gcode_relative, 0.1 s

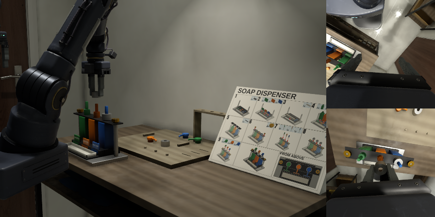R 462 -126 1015, 0 0 -100, -24 -97 0, 35. L 311 231 1123, 0 0 -100, 0 100 0, 110. Base. Camera -790 -903 1192, 92 37 -16, 37 -93 0

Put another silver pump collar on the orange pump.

T1 G91 G1 X-0.2 Y-0.4 Z-5.1 A0.0 B0.0 C0.0 S29.8
